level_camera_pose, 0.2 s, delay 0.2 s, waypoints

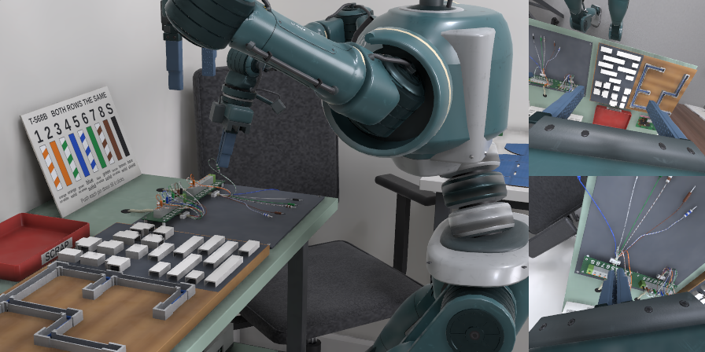R -81 496 1716, -23 97 -7, 27 0 -96, 4. L -108 250 1339, 0 100 0, -35 0 -94, 110. Base. Camera 1376, 0 29 96, 100 -1 0
R480624679477597493527500404004 L473562585500600500465500406110 B500500500

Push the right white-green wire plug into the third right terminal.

R469627677455587481540501408000
